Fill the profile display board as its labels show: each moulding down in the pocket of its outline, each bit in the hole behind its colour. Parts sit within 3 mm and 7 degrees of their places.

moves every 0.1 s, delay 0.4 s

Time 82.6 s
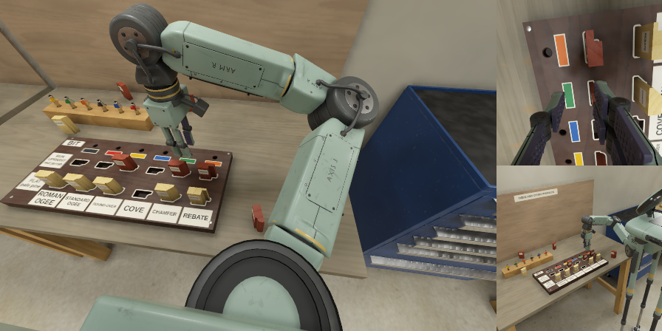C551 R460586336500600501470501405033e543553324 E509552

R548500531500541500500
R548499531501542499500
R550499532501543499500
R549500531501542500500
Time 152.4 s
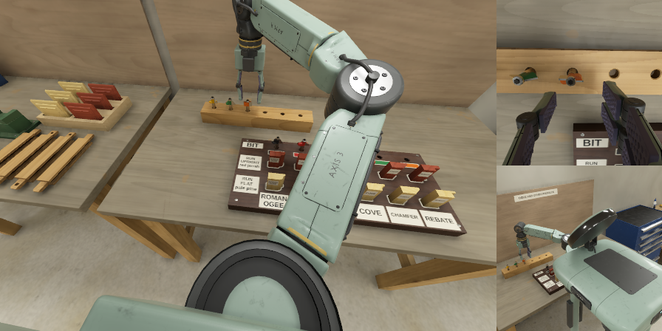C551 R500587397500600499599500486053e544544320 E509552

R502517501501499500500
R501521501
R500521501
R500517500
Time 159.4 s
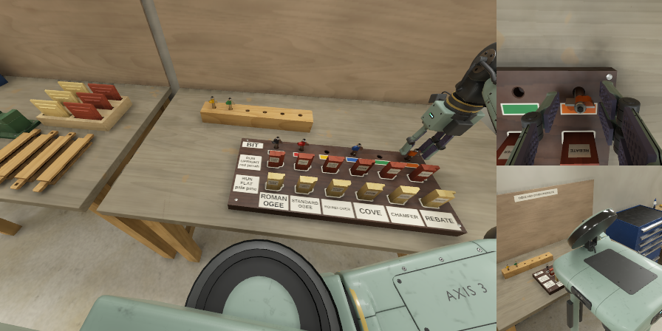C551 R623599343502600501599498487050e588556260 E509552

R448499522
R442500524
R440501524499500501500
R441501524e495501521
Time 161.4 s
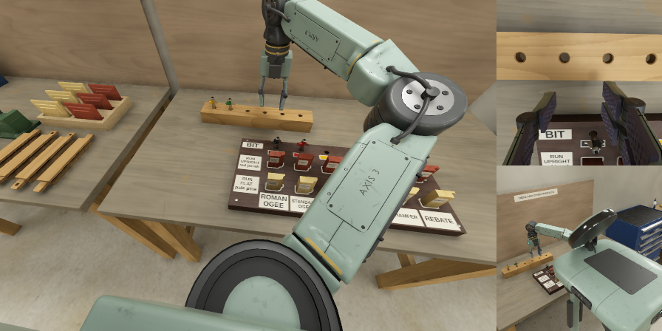C551 R516588388501600499599499486053e558544310 E509552

R468500513
R484500507
hold
hold
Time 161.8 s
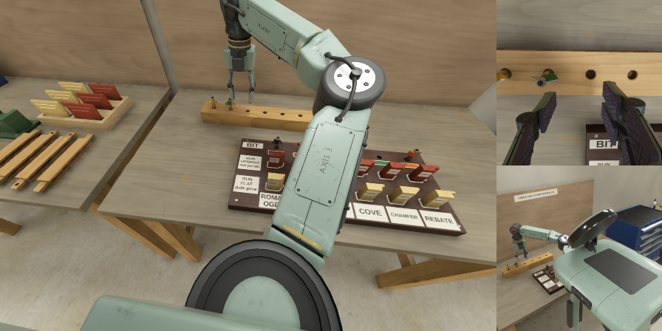C551 R491588398501600499599499486053e538544324 E509552

hold
R501508502500501500500
R501516503
R501521502
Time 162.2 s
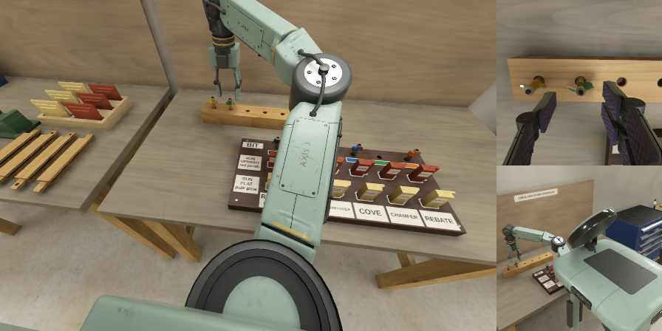C551 R482588401500600500599500486053e530545327 E509552

R501520500501500500500
R501516500
R500511500500500500460
R500506500500500500460
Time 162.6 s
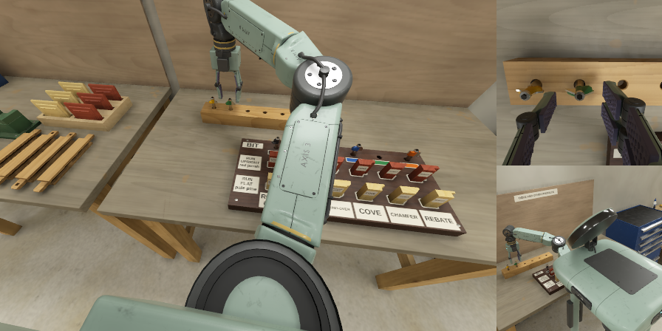C551 R482591402500600500599500485053e531547328 E509552

R500503500500500500460
R500500500500500500460
R500500500500500500460
hold
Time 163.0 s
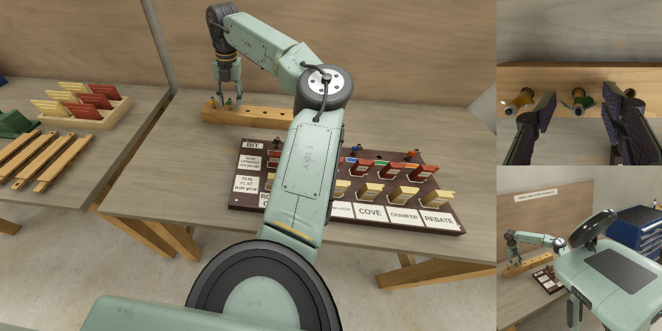C551 R482598402500600500599500485052e533550328 E509552

hold
hold
hold
R500485500
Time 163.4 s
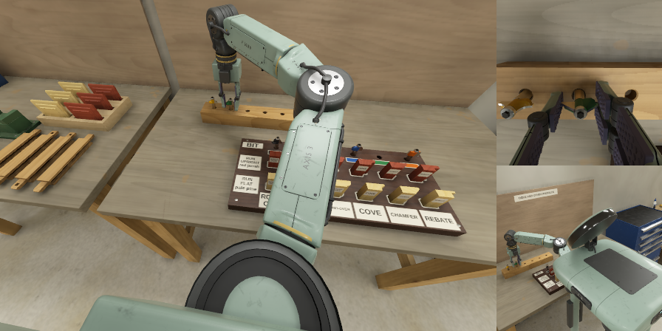C551 R482599402500600500599500485037e533550328 E509552

R501471499
R507464496
R517467492
R535480484
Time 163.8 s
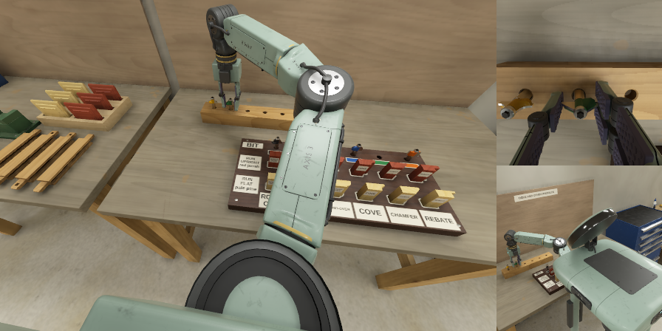C551 R483599402500600500599500485036e533550328 E509552

R550490477
R558498473499500500500
R561500472499500499500
R562501471e545503465
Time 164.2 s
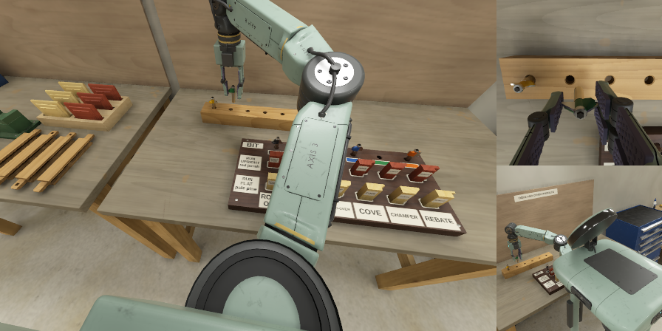C551 R488585400500600501599500485036e533544325 E509552

R562500471499499499500
R562500471
R562500471
R560501472499500499500
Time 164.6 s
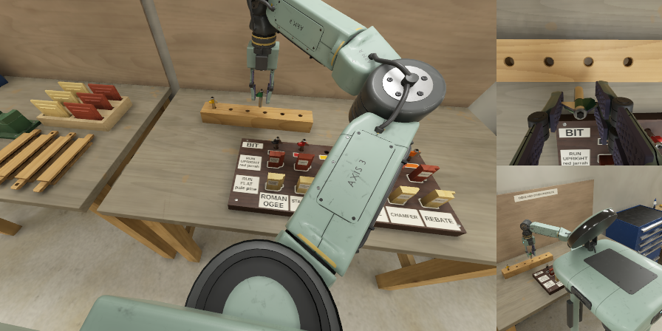C551 R513583388501600501599499485036e553541312 E509552

R560501472
R560500472
R562499471
R562500471499499499500
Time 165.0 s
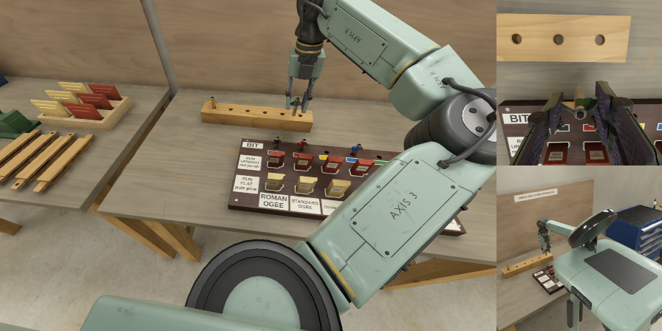C551 R540583375501600501599499486036e570543295 E509552

R560500472
R559500473
R558502473500500499500
R553511475
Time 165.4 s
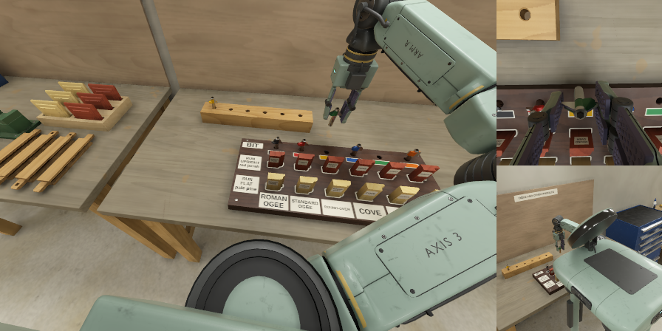C551 R567583362502600500599498486036e580545278 E509552

R544520480
R528527487
R514530494
R504521499
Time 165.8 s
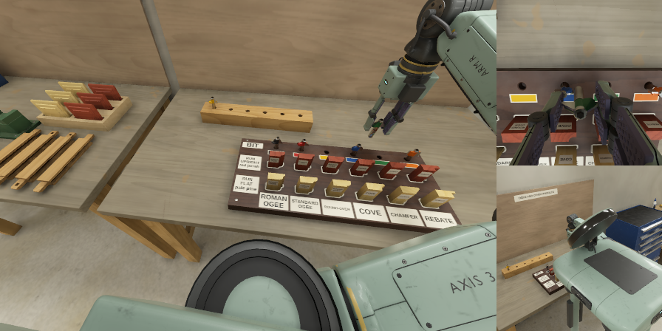C551 R593584350503600500599497487036e585547264 E509552

R500512500
R499504500
hold
hold
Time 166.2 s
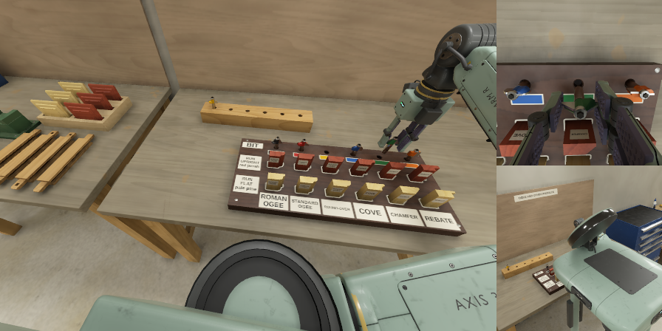C551 R603596345503600500599497487036e587553258 E509552

hold
R500500500
R500502501
R500504501
R500505501
R500506500
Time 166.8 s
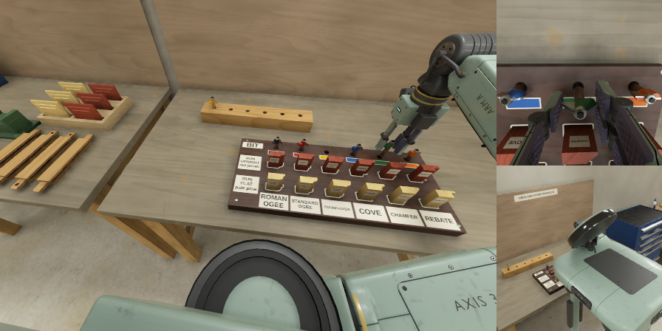C551 R603598345503600500599497487036e588555257 E509552

R500506500
R500505500
R500505500
R500505500
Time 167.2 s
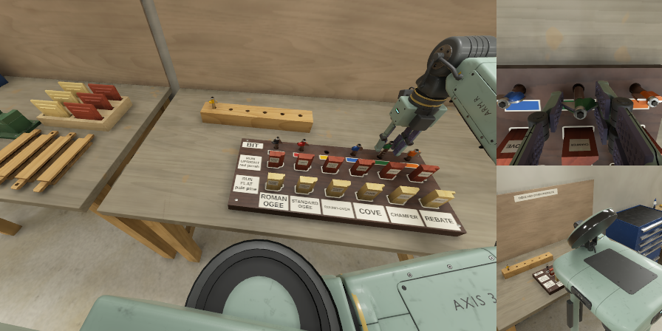C551 R603599345503600500599497487036e588555257 E509552

R500505500
R500505500
R500505500
R500504500
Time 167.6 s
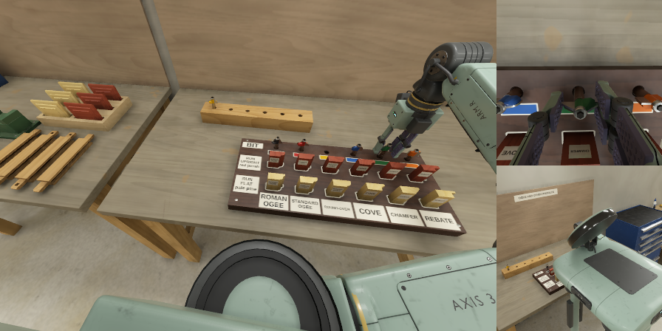C551 R603602345503600500599497487036e588557257 E509552

hold
hold
R500501500500500500510
R500501500500500500509
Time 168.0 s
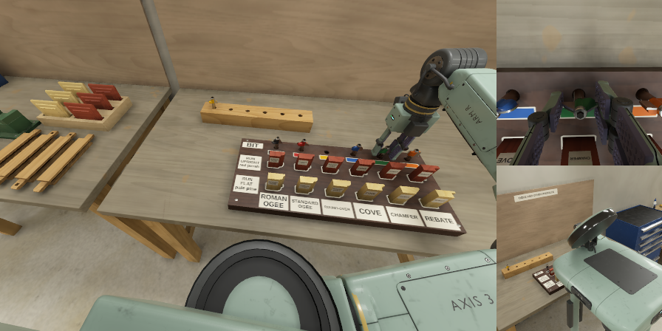C551 R603604345503600500599497487036e589558257 E509552

hold
hold
hold
hold
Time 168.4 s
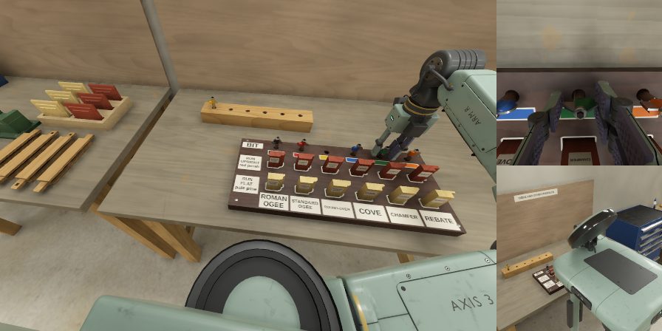C551 R603605345503600500599497487037e589558257 E509552

R500492500500500500507
R500478500e498492503
R499467500e496486504
R498463500e495483506
R490469504
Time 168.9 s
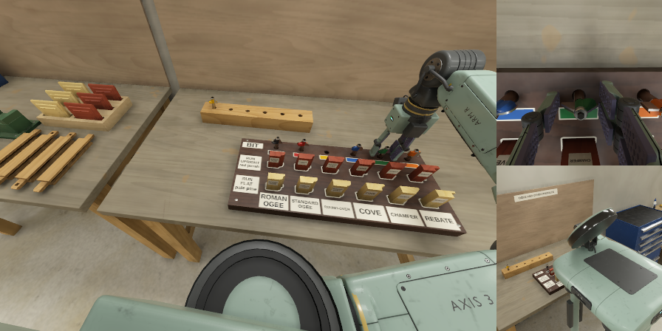C551 R603605345503600500599497487045e589558257 E509552

R474482511
R459493518
R447499523
R440501526
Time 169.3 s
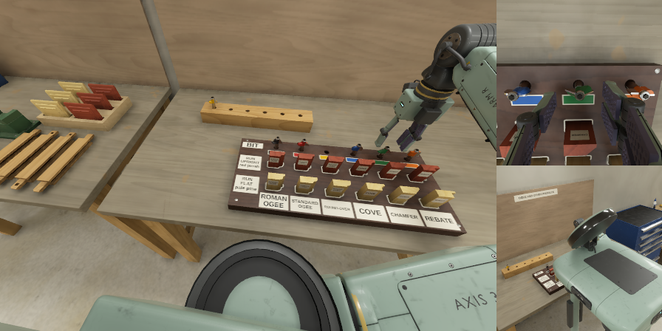C551 R603592345503600500599497486052e587553258 E509552

R438501526
R439500526500500501500
R439500526
R438501526
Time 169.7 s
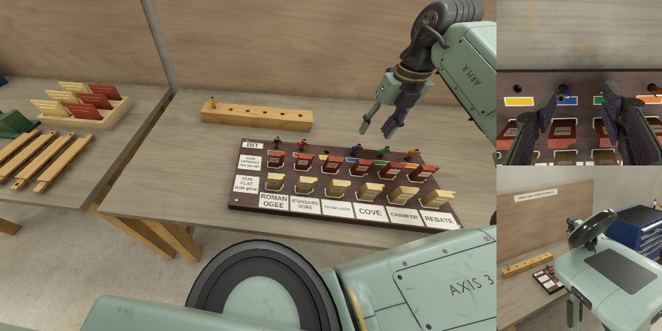C551 R587587353503600500599497487052e585549265 E509552

R438501526500501501500
R439500526
R440500526
R440500526501500501500
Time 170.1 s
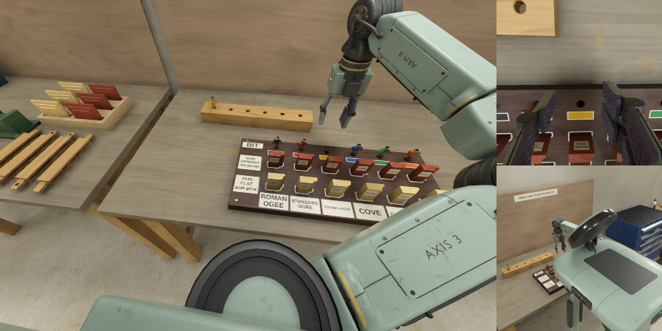C551 R559588364503600500599497487052e580546279 E509552

R438500526
R439500526500500501500
R440500526
R439500526501500501500
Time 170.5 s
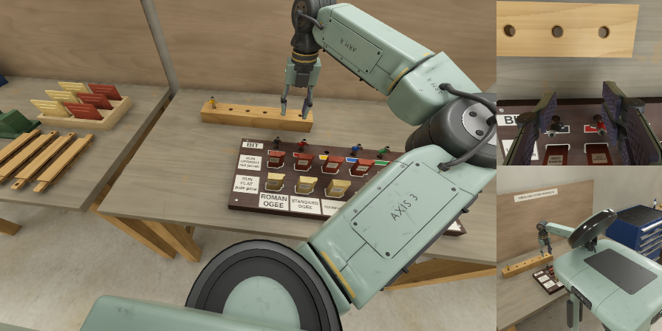C551 R532588376503600499599497486052e570544297 E509552

R439500526
R439500526501500501500
R440500526
R446500524501500501500
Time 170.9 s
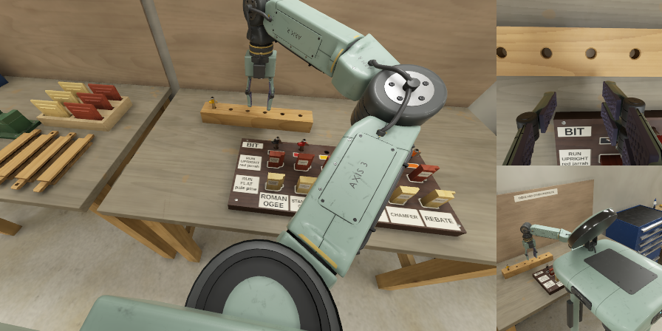C551 R505588388502600499599498486052e552543314 E509552

R459501518
R475500511
R491500505
hold
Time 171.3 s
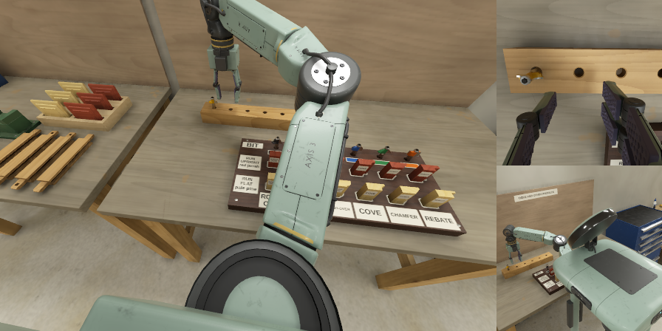C551 R478588399501600499599499485052e528544328 E509552

hold
hold
R501508501
R501516501501501501500
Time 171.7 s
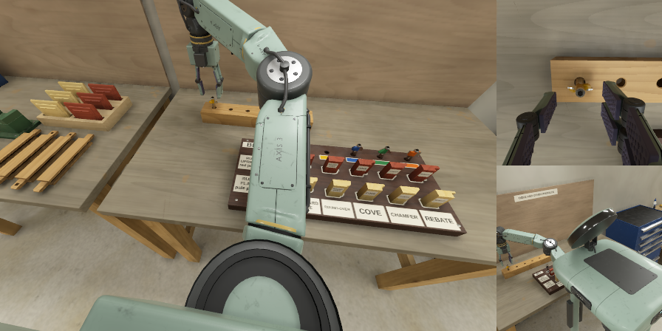C551 R466588404501600499599499485052e515546332 E509552

R501521501
R500520501
R500516500
R500511500500500500460
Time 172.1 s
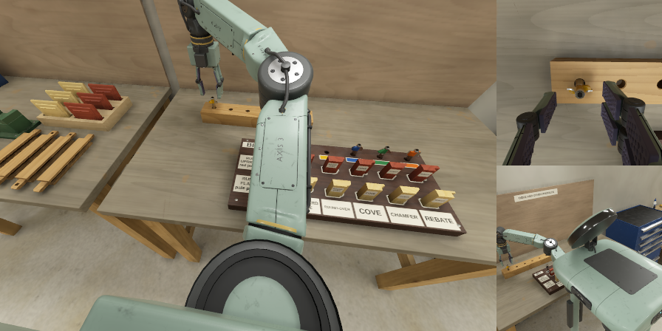C551 R466589405500600500599500485052e516546332 E509552

R500505500500500500460
R500502500500499500460
R500501500500499500460
R500501500500500500460
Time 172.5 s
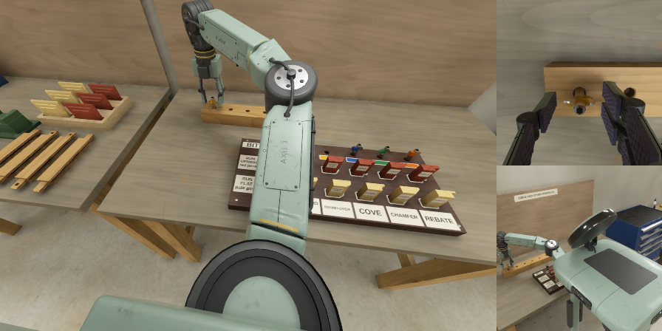C551 R466598405500600500599501484052e519550332 E509552

R500500500
hold
hold
hold
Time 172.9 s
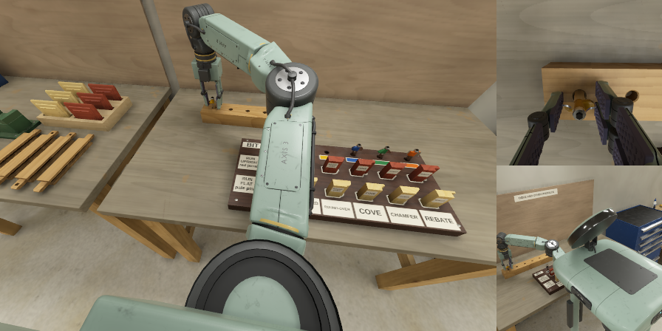C551 R466599405500600500599501485033e519551332 E509552

R500487500
R501474499
R505466496
R513468493
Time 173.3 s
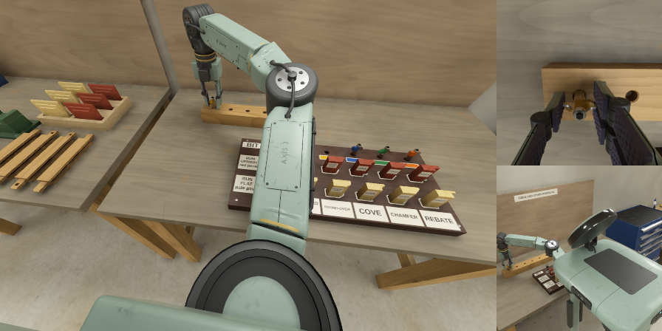C551 R466599405500600500599501485032e519551332 E509552

R529477485
R542489477
R552496472e557497478
R554499470
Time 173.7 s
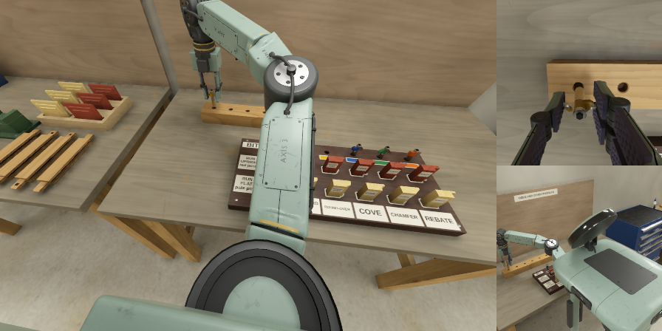C551 R467590404500600501599501485032e518546331 E509552

R556501469499499499500
R555501470
R555500470
R556500469
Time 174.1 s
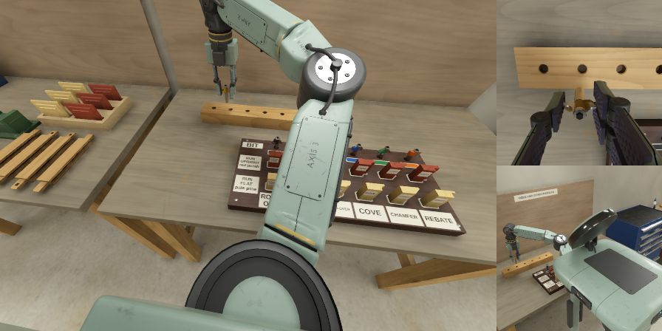C551 R483584396499600501599501485032e536542324 E509552

R555500469
R556501469
R554500470499499500500
R556501469
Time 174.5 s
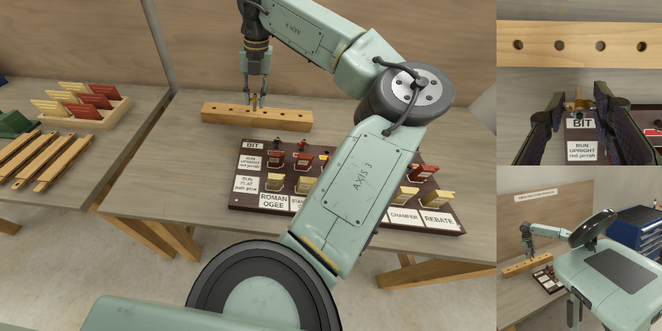C551 R508584382500600502599500486032e558542309 E509552

R555502470
R553505471
R549513473e518515464
R543522476e516519468
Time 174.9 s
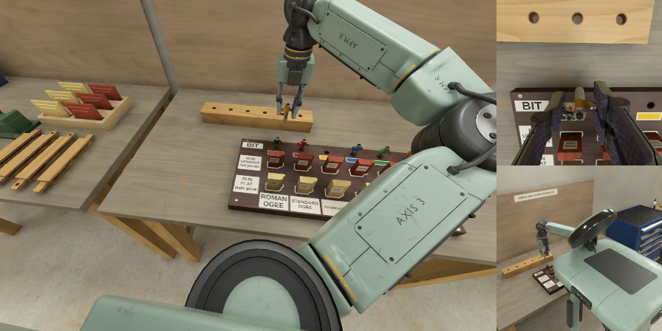C551 R532584368500600501599500486032e573543290 E509552

R527526485
R514526493
R505519498
R501511499
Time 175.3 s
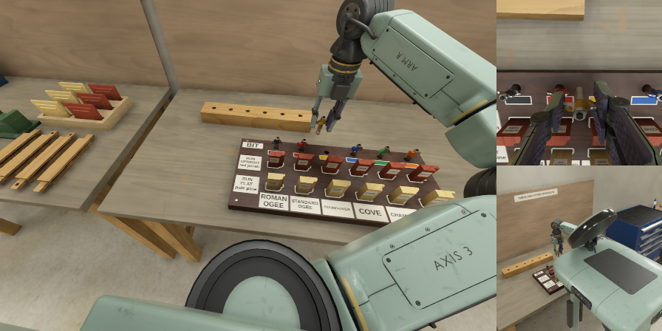C551 R555586355500600501599500487032e583548272 E509552

R500504500
hold
hold
R500500500
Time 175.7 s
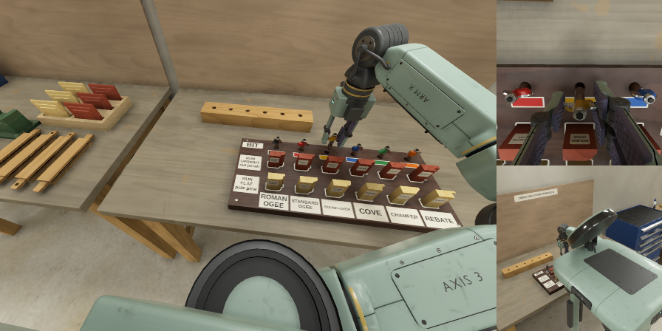C551 R563597351500600501599500487032e587554265 E509552

hold
R500502500
R500503500
R500504500
R499505500
R499505500
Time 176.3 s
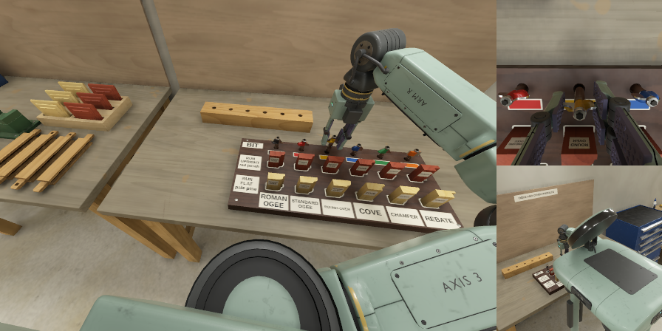C551 R563598351500600501599500487032e587554265 E509552

R500505500
R500505500
R500505500
R500505500
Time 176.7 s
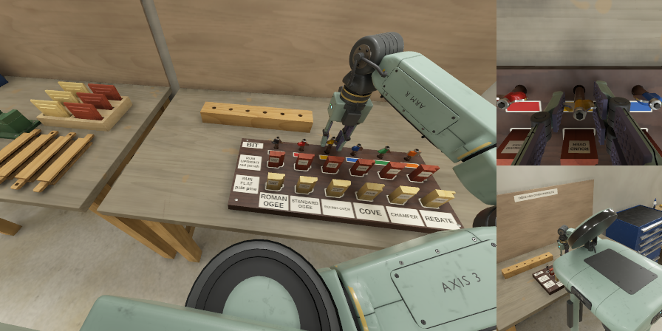C551 R563600351500600501599500487032e587555265 E509552

R501505500
R501505500
R500504500
R499503500
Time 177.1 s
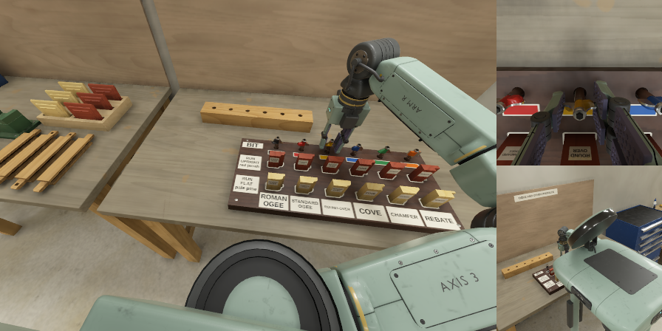C551 R563602351500600501599500487032e587556265 E509552

hold
hold
R500500500
hold
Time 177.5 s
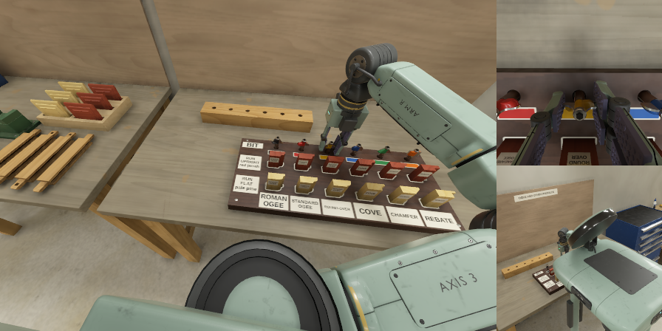C551 R563604351500600501599500487032e587557265 E509552

hold
hold
R500500500500500500510
R500500500500500500509
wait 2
R500497500500500500511
